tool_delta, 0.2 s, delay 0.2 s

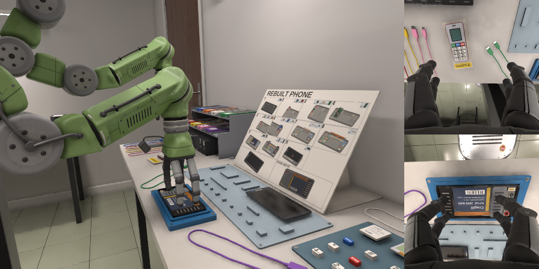R -65 260 606, 1 100 -4, -37 4 93, 87, tips 18 -51 147, 18 52 147, -18 52 147, -18 -51 148. L -143 130 997, 0 100 0, 36 0 -93, 126, tips 18 74 147, 18 -74 147, -18 -74 147, -18 74 147. Base. Camera 303, -1 19 98, 100 5 0

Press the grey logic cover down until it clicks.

R500502511505499500501t500500500i500500500m500500500r500499499 L499499500500500500500 B500500500
